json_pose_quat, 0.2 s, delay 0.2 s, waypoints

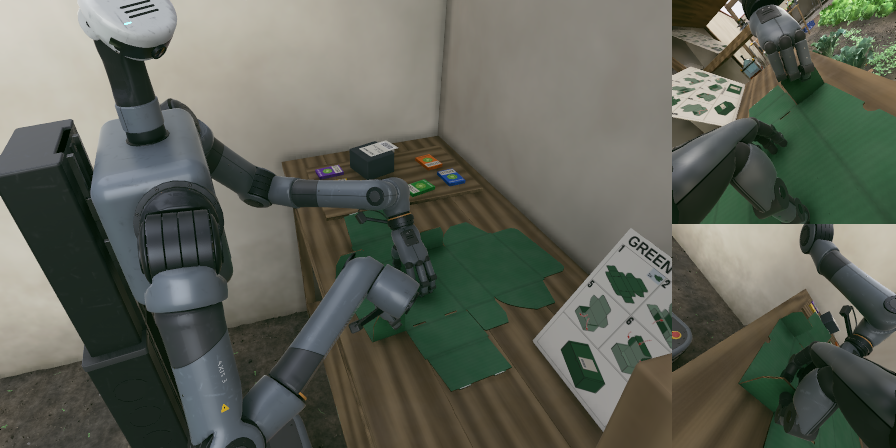R 423 -142 869, 29 0 -96, 6 100 2, 0, tips 17 37 107, 24 51 108, 6 44 69, -13 41 63. L 527 -17 838, 2 -1 -100, -4 100 -1, 83, tips 17 3 123, 28 -96 125, 6 -96 124, -17 -97 121. Base. Camera 114 -771 1613, 25 78 -57, 94 -34 -6
{"right": {"position": [0.423, -0.142, 0.869], "rotation": [0.145, 0.033, 0.989, 0.006], "gripper": 0.000, "thumb": [0.017, 0.037, 0.107], "index": [0.024, 0.051, 0.108], "middle": [0.006, 0.044, 0.069], "ring": [-0.013, 0.041, 0.063]}, "left": {"position": [0.527, -0.017, 0.838], "rotation": [0.009, -0.019, 1.000, -0.007], "gripper": 0.083, "thumb": [0.017, 0.003, 0.123], "index": [0.028, -0.096, 0.125], "middle": [0.006, -0.096, 0.124], "ring": [-0.017, -0.097, 0.121]}, "base": [0.000, 0.000, 0.000]}

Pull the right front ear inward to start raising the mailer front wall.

{"right": {"position": [0.445, -0.147, 0.876], "rotation": [0.119, 0.080, 0.990, 0.011], "thumb": [0.018, 0.046, 0.103], "index": [0.023, 0.043, 0.103], "middle": [0.006, 0.044, 0.066], "ring": [-0.013, 0.041, 0.059]}, "left": {"position": [0.526, -0.016, 0.829], "rotation": [0.003, -0.018, 1.000, -0.007], "gripper": 0.080, "thumb": [0.017, -0.001, 0.124], "index": [0.028, -0.096, 0.124], "middle": [0.006, -0.099, 0.125]}}
